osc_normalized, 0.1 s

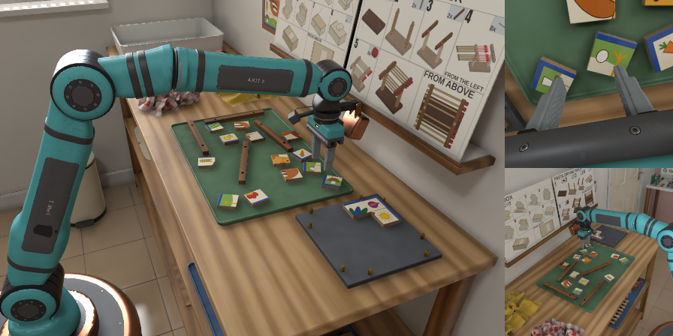R 793 -301 53, 0 -1 -100, 28 96 -1, 56. Camera 70 -945 646, 51 67 -55, 80 -61 0

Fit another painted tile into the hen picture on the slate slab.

[0.050, 0.167, -0.002, 0.000, 0.000, 0.000, -0.01]
